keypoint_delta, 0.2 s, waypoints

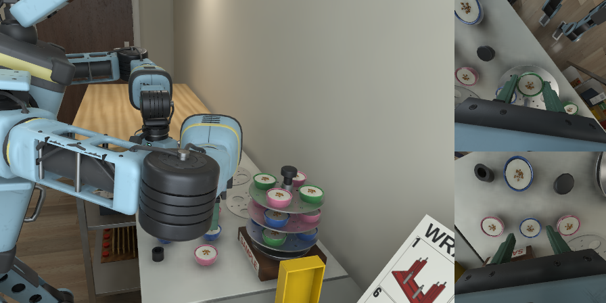R -18 444 699, 0 100 1, -19 0 98, 63. L -170 430 850, 0 100 -1, -79 1 62, 50. Camera 507, 2 37 93, 100 -5 0

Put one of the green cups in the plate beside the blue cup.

R501510500 L499507502508500494493500506
